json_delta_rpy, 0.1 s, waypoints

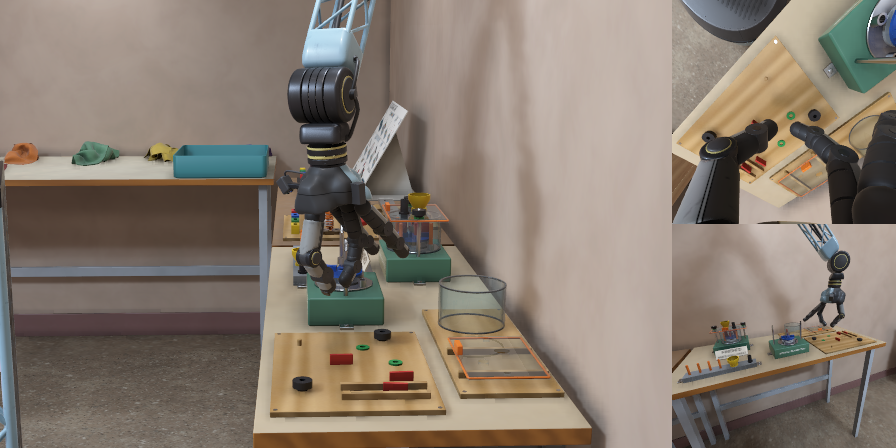R 448 -312 116, 9 2 -100, 87 49 9, 15, tips 0 -21 176, 30 122 159, 0 18 178, -30 125 157. Camera 5 -1648 484, 31 93 -20, 95 -31 0

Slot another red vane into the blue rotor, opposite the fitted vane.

{"arm": {"position": {"x": -6.2, "y": -15.1, "z": -8.0}, "rotation": {"roll": -4.6, "pitch": -2.2, "yaw": 8.5}, "thumb": {"thumb_x": 0.0, "thumb_y": -0.5, "thumb_z": -0.2}, "index": {"index_x": 0.0, "index_y": 3.3, "index_z": -3.2}, "middle": {"middle_x": 0.0, "middle_y": 0.0, "middle_z": 0.1}}}
